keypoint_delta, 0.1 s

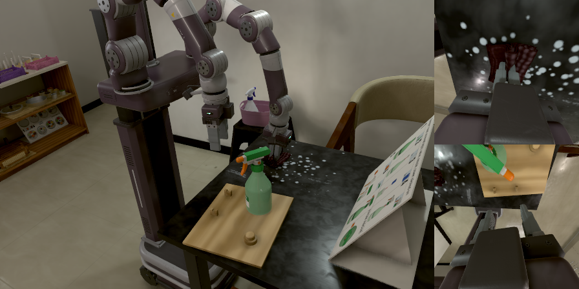R -40 485 874, -1 100 1, -34 0 -94, 56. L 150 719 1135, -9 99 12, 82 14 -55, 8. Base. Camera 1488, -5 49 87, 100 10 0

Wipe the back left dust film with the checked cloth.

R500500500 L468506519487498514495497509 B500500500
